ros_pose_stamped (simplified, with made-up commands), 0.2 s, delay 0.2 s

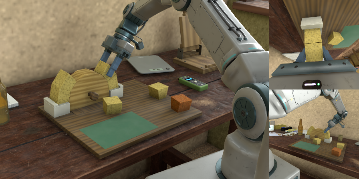R 698 39 122, -9 57 -82, -99 -16 0, 51. Camera -338 581 569, 77 -50 -40, -52 -85 5
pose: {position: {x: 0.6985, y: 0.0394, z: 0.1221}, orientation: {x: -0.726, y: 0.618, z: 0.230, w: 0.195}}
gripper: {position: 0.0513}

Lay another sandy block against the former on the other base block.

pose: {position: {x: 0.6982, y: 0.0394, z: 0.1218}, orientation: {x: -0.726, y: 0.618, z: 0.230, w: 0.195}}
gripper: {position: 0.0813}
